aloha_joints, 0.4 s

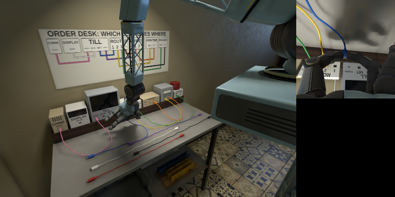R joints -21 61 -9 111 13 -19 -78, 739 115 886, 48 -6 -88, 12 99 0, 7, tips 0 -18 159, 30 124 157, 0 12 160, -30 127 154. Torso joints 733. Base. Camera 67 530 1366, 68 -62 -40, -68 -73 -2
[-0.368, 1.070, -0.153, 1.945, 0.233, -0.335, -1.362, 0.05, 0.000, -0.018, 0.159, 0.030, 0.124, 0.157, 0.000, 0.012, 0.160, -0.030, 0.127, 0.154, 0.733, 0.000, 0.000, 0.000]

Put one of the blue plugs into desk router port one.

[-0.334, 1.171, -0.065, 1.942, 0.177, -0.474, -1.342, 0.00, 0.000, 0.001, 0.147, 0.030, 0.124, 0.157, 0.000, -0.013, 0.142, -0.030, 0.130, 0.152, 0.734, 0.000, 0.000, -0.001]
